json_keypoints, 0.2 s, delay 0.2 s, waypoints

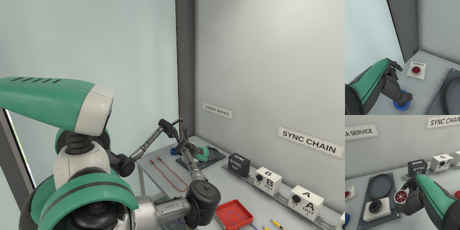R 570 201 128, 24 60 -76, 92 -39 -2, 26, tips 15 17 124, 15 69 125, 7 45 63, -10 42 56, -22 42 51. L 589 490 88, 39 -10 -92, -33 -94 -4, 50, tips 15 -3 125, 16 -91 126, 6 -44 74, -10 -40 66, -21 -39 59. Base. Camera 66 -548 714, 40 85 -36, 90 -44 -4
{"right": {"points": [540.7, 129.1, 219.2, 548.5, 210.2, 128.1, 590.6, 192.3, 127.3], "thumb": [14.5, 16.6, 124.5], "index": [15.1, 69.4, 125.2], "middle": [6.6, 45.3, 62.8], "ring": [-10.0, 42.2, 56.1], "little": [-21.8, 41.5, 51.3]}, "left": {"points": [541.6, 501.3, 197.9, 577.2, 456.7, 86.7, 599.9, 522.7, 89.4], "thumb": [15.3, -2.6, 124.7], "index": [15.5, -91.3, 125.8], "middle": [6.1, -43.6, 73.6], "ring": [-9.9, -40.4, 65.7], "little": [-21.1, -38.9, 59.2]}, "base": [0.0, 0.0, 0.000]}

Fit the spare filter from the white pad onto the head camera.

{"right": {"points": [530.5, 41.4, 224.0, 548.3, 105.7, 123.1, 574.4, 89.6, 122.1], "thumb": [16.1, 31.0, 122.4], "index": [16.4, 56.7, 122.4], "middle": [6.6, 45.4, 62.8], "ring": [-10.2, 42.4, 55.8], "little": [-21.2, 40.7, 52.0]}, "left": {"points": [549.2, 519.7, 152.6, 625.6, 472.9, 65.0, 635.5, 544.3, 65.2], "thumb": [15.3, -0.6, 124.7], "index": [15.5, -92.6, 125.6], "middle": [6.1, -43.6, 74.6], "ring": [-9.9, -40.4, 66.7], "little": [-21.1, -38.9, 60.2]}, "base": [-0.2, -0.1, 0.000]}
